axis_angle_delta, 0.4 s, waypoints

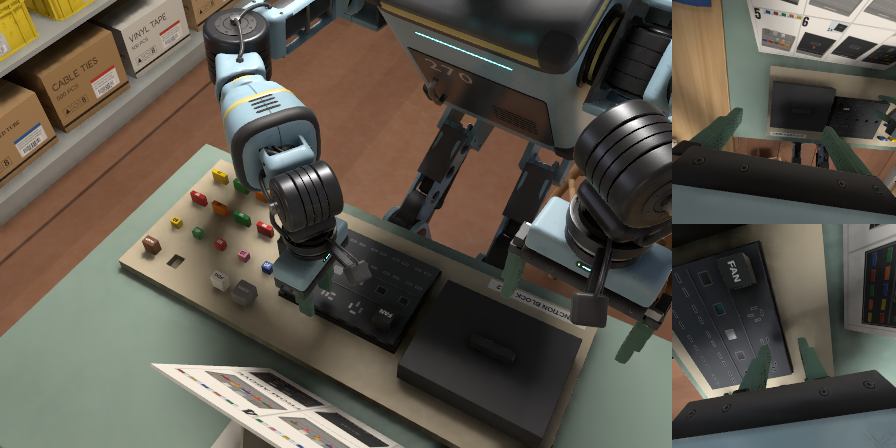R 579 18 68, 1 1 -100, 99 11 1, 39. L 555 332 285, 0 0 -100, 0 -100 0, 110. Camera 941 368 819, -49 -42 -76, -61 79 -3

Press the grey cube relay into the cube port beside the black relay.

right position: 4.4 -10.5 -0.2; rotation: -0.90 0.42 0.12 0.1
left position: 0.0 0.0 0.0
